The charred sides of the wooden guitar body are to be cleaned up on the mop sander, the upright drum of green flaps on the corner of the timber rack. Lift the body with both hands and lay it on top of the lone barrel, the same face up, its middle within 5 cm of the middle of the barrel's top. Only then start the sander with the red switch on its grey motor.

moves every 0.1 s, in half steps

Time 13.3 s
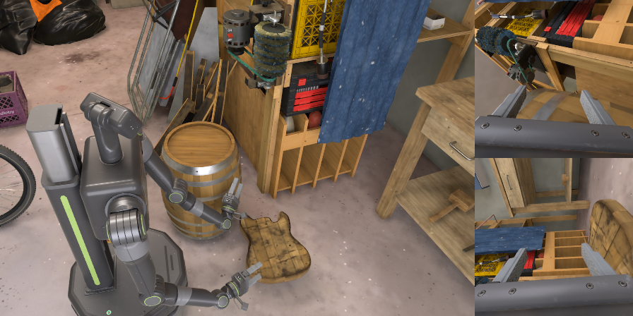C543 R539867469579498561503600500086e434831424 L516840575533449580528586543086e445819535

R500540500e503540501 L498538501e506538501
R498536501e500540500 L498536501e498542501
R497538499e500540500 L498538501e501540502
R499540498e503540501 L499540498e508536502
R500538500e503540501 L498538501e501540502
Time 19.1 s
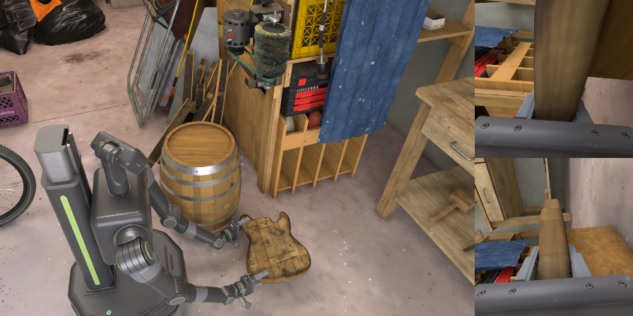C543 R551911489588500548500600500042e451865442 L532911569577500563500600500042e435862536

R499492498501500497500 L498492501502502496500
R499480498503500493500 L497482499503502493500
R500464500503500491500 L498464501503500491500
R500446500503500486500 L500448500504500488500
R503434501 L501438502505500485500
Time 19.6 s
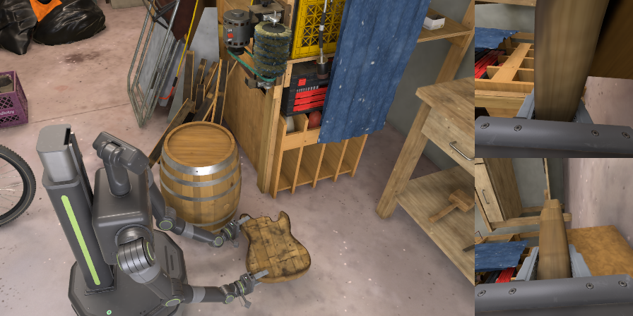C543 R551908488588501548499600500042e446866442 L532907569578501563499600500042e429865534

R502432503 L499442503
R501454502 L499462503
L499472503
hold
hold
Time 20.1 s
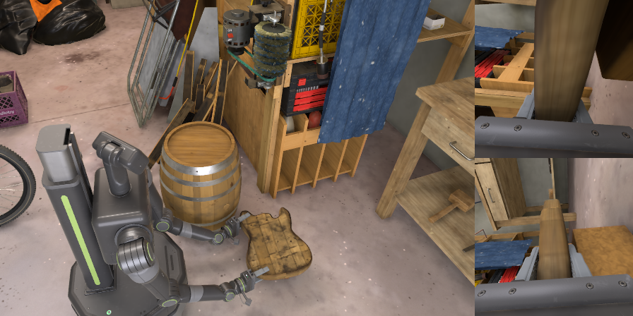C543 R551903489588499548501600500042e443867441 L532902569578499563501600500042e426865533

R508474504 L503478505
R518466510502498489500 L513470508505498489500
R532452515504496488500 L520456513504496488500
R541442519504496488500 L528444517506496487500
R551430524505494485500 L533432521506494487500
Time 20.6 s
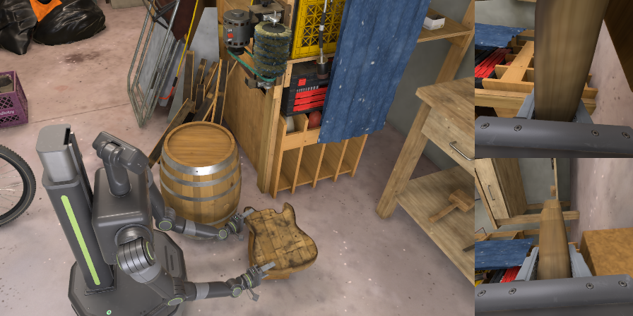C543 R560895492586499550501600500042e448866442 L537895572576499565502600500042e429864534

R558420529505492485500 L537422524506492487500
R559414531504492488500 L535418525504492488500
R556412530504492488500 L534418523505494489500
R551412531504492488500 L530416523504492488500
R547406531504492488500 L525412524506492487500
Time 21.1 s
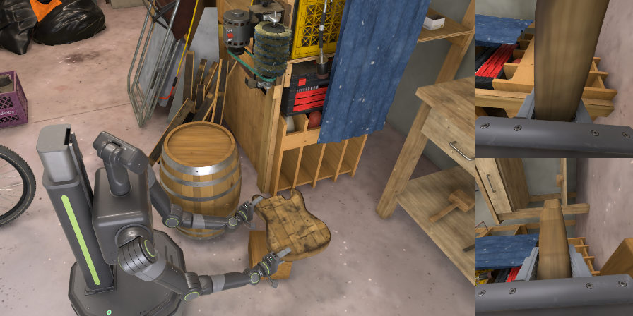C543 R575880500582498557501600501042e464859444 L547879578570498571502600501042e437861536

R545404532504492488500 L521410525504492488500
R543400532504492488500 L518408524504492488500
R538398532504492488500 L515406523504492488500
R534394533504492488500 L511402524506492487500
R528392535504492488500 L502400525506492487500
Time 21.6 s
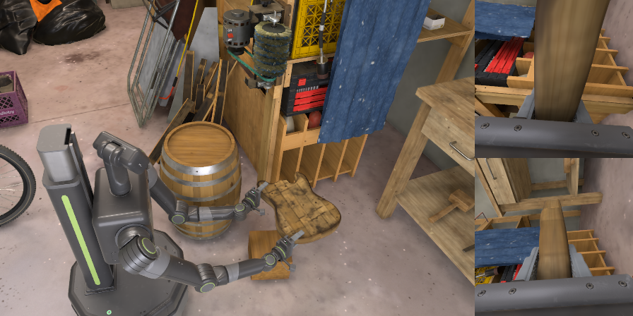C543 R588860510576498565501600501042e479849448 L552859584563498578501600501042e444858538

R521390536504490488500 L495400522506490487500
R516388535504490488500 L488398522506490487500
R510386537506490487500 L483396521506488487500
R504386538506488487500 L473394520506488487500
R498388540506488487500 L465396520507486488500
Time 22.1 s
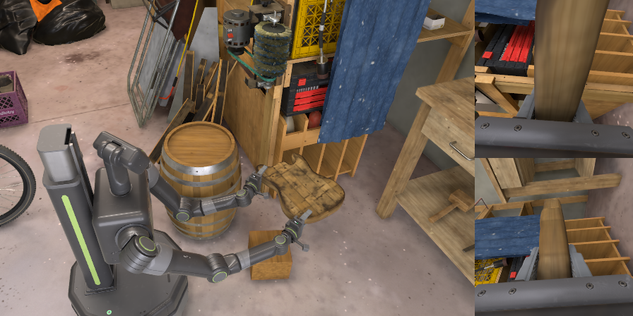C543 R595837522567498575501600502042e490837452 L549836591552498585501600501042e449855540

R490390540507486488500 L457400519507486488500
R483390540507486488500 L449400517509486485500
R476392540507486488500 L441402512509484485500
R470398541507484488500 L436404511508484487500
R465404542508484490500 L430410510509482489500
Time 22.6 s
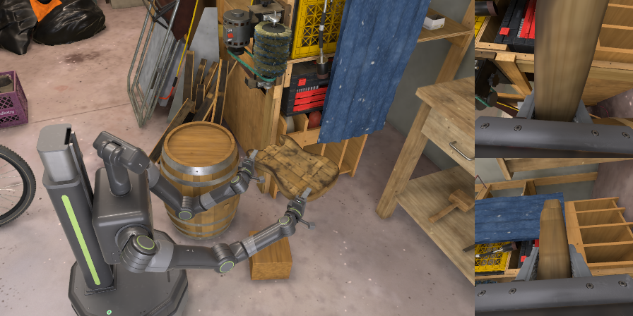C543 R591813535552498585501600502042e497826456 L534812595537498593501600502042e452853541

R463410541508484490500 L426414508509482489500
R459412539508484490500 L424420505509482489500
R454416540508482490500 L420422502509482489500
R450420540508482490500 L416426500509480489500
R447424540509482492500 L414428497509480489500
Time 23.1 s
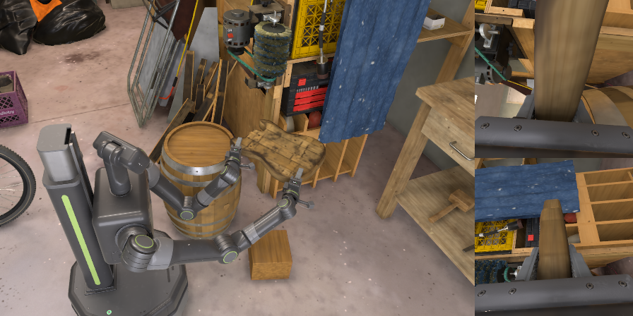C543 R582797546538498593501600502042e499818461 L516796596521498598501600502042e455851539

R443428540509482492500 L412432493511480491500
R440430540509480492500 L409434493511480491500
R438434541509480492500 L408438491511480491500
R435436543510480493500 L407442489511478491500
R432442542510480493500 L406446488511478491500
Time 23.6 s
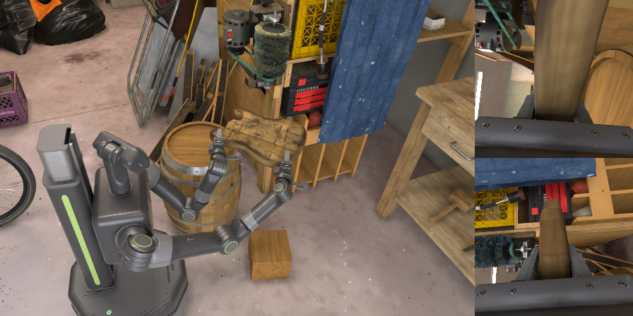C543 R566783559518498598501600502042e499811467 L492782594501498600501600502042e458848535

R430444543510478493500 L406448485512478492500
R428446543510478493500 L405450483512476492500
R424450545509478496500 L405452483512476492500
R421452547509476496500 L403454480511474495500
R419454548509476496500 L404458477511474495500
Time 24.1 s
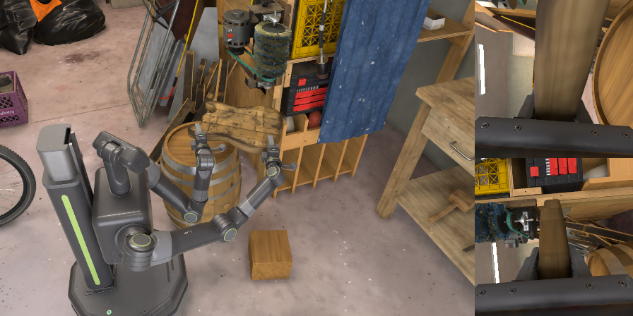C543 R545772574493499600501600501042e497804476 L464772589476499597501600502042e462843529

R417458548511476495500 L406460478513474494500
R417462548512476497500 L408464477512474497500
R415466549511476498500 L412466476512474497500
R417466548511476498500 L417468476512474497500
R425470542511478498500 L428472478512478497500
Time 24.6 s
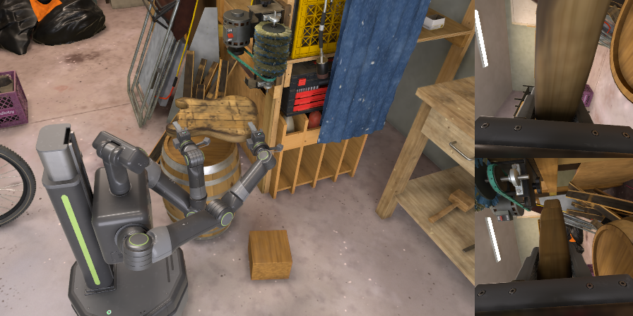C543 R523766588469499595501600502042e493794485 L440766583453499588501600502042e466838526

R437476535512482500500 L440476482512482500500
R450480526510486501500 L454480485512486500500
R460480519512490500500 L463482488514488500500
R470482513512494500500 L472482490517492501500
R477486508510496501500 L478484493516494502500
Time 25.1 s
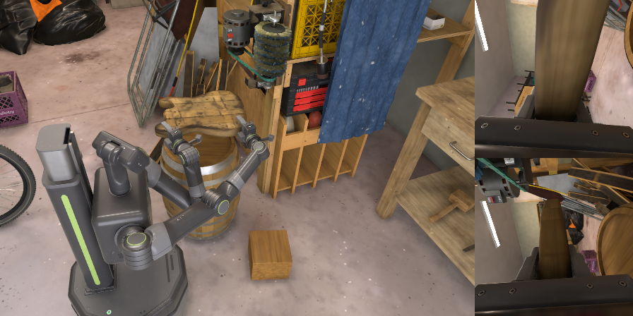C543 R511764595457498590501600503042e489785491 L430764580442498582501600503042e468836527

R488488503508498502500
R496488498
hold
hold
L496488498
R498494494e500512500 L496494498e490518507
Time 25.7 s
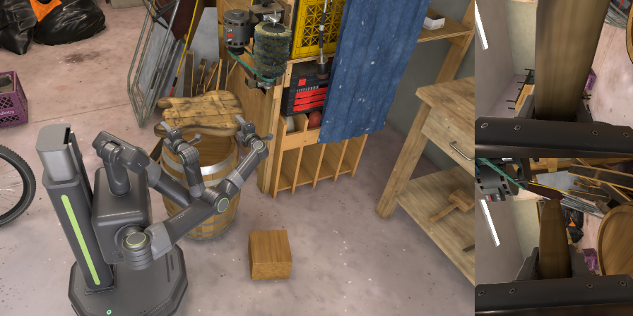C543 R511764596456498590501600502042e489783492 L429764580441498581501600503042e468836527

R498506494e500524500 L496504498e490528507
R498520494e500534500 L499518498e489542505
R498530494510502501500e500544500 L499528498e488554503
R498540494e500554500 L496538498e484564501
R498546494e500558500 L496546498e478570495
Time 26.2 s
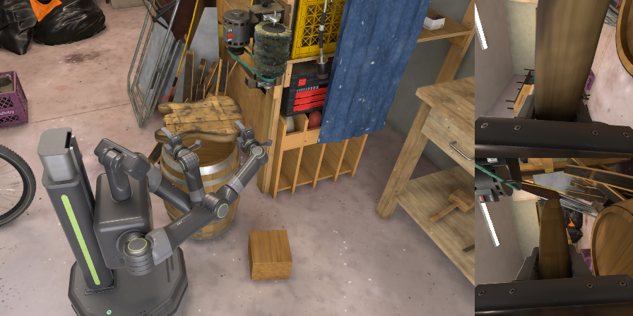C543 R511773596457498590500600502042e489793492 L429773580441498581501600503042e468846528

R498542494e500556500 L496542498e479566497
R498538494e500552500 L496538498e484560501
R498532494e500548500 L496532498e489556505
R498534494e500548500 L496532498e489556505
R498534494e500548500 L498532497e488558503
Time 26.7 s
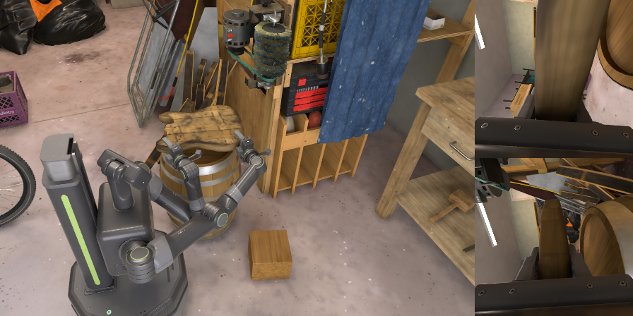C543 R510786596457498590501600502042e488807492 L429786580441498581501600503042e467859527

R498534494e500550500 L498534497e488558503
R499532496e500548500 L497530499e490554507
R499532496e500548500 L497532499e490556507
R498532494e500550500 L496532498e489556505
R498528494e500546500 L498528497e496552508
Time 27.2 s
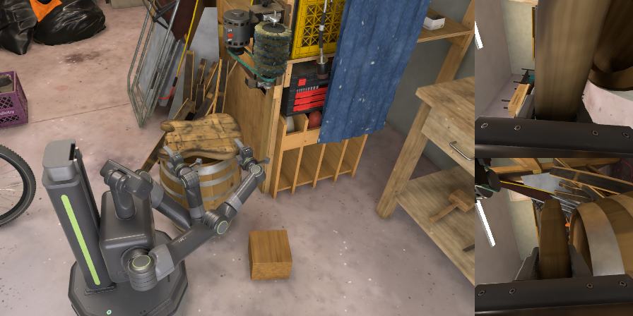C543 R511799596457498590500600502042e488819492 L429800580442498581501600503042e467872527

R498518494e500536500 L496516498e504540517
R499504496 L497502499
L496492498
hold
hold
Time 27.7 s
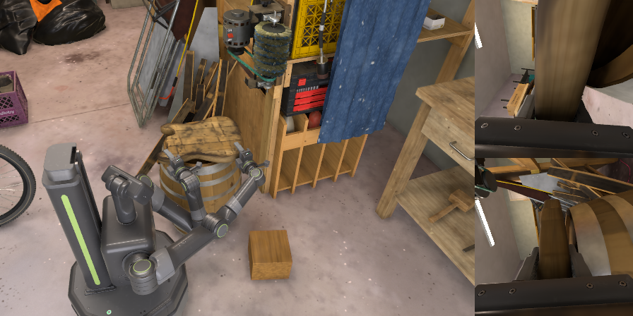C543 R510803596456498590501600503042e489823492 L429804580441498581501600503042e468876528

hold
L497488499
R499492496 L497490499
R499498496 L497498499
R497504495507502500500 L496504498
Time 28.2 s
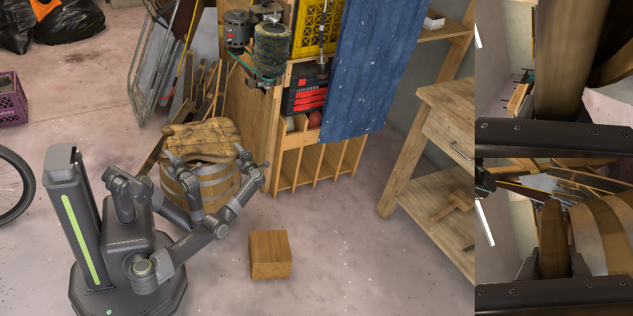C543 R511805596457498590501600503042e489824492 L429805580442498581501600503042e467877527

R497508495504502499500 L496506498508500502500
R498508497502502499500 L497506499506500501500
R498506497502502499500 L497506499506500501500
R498502497504502499500 L497502499508502502500
R498500497502502499500 L497498499506500501500
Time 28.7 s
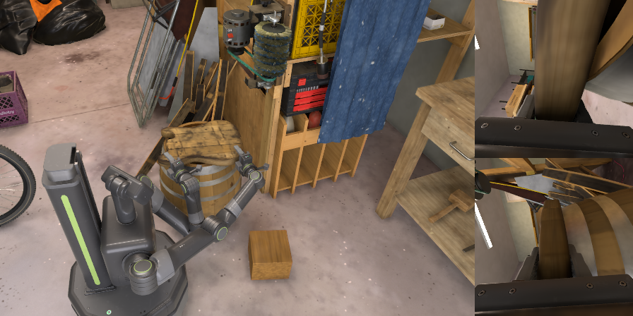C543 R510808595457500590500600500042e488827492 L429808580442500581501600501042e464880524

hold
hold
R498492497 L499494498508502497500
hold
hold
hold
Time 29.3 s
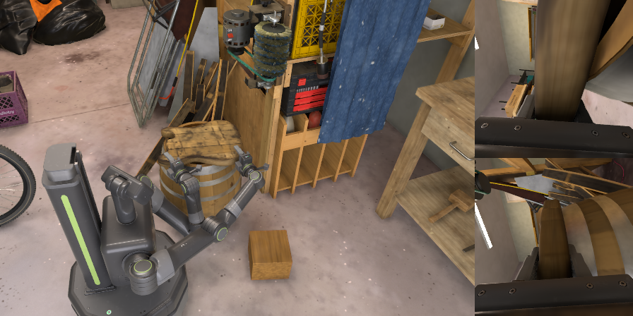C543 R510808595457500590500600500042e488828492 L429808580442500581501600501042e464879524

R496498498500500500524 L499498498500500500524
hold
hold
L499498498
R501502497
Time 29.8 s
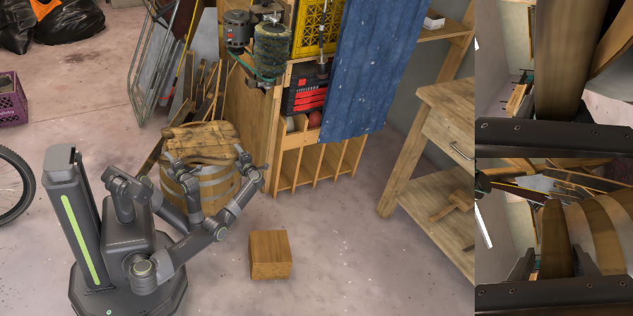C543 R510808595457500590500600500066e488827492 L429808580441500581500600500053e464880525

R501502497
hold
R502500496 L502500496500498500500
R509502492 L508500490497496499500
R520500480 L517500479492492498500
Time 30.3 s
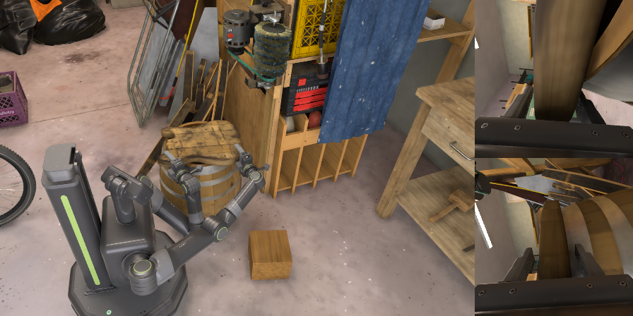C543 R511808595457500590500600500066e489827492 L430808580441500581501600500066e464880525

R530498469501502502500 L527500468491488497500
R540498455 L540498455488484493500
R547498440498502501500 L552496442486480493500
R540496438 L556486437487480492500
R524498446 L553472439491486494500
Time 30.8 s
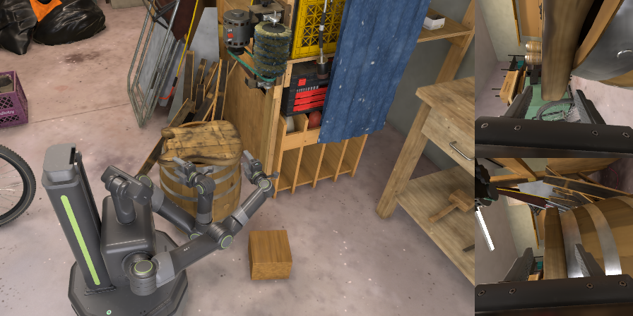C543 R522809582459500591499600499066e495831484 L442808566429513570507599489066e470872523

R507496457 L535458455
R496494469503498501500 L512450475500504500500
R492496481 L499454491503506501500
L495464496503506501500
L496478498
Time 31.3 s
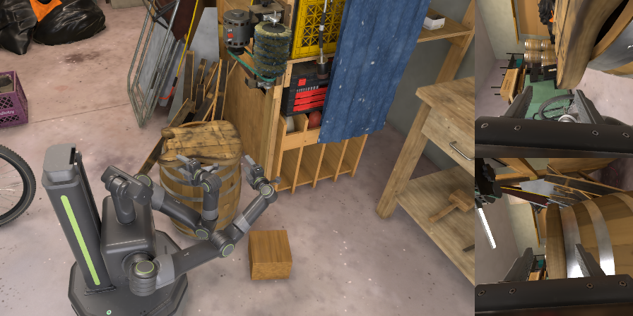C543 R523808575458499591499600500066e496837481 L447797560430514570508599488066e477861521

L497490499
hold
hold
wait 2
L501500497
R498498497 L502500496
